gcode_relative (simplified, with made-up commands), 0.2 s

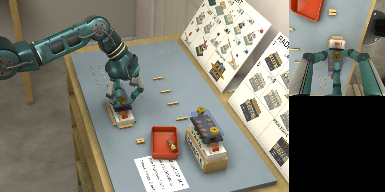R 505 -171 939, -1 0 -100, -63 78 1, 31, tips 0 -24 153, 20 12 152, -21 12 152. Base. Camera -174 -954 1737, 56 57 -61, 72 -69 2

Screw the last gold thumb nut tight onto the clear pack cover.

G91 G1 X-0.2 Y0.2 Z0.0 A0.1 B-0.4 C16.7 S31.0
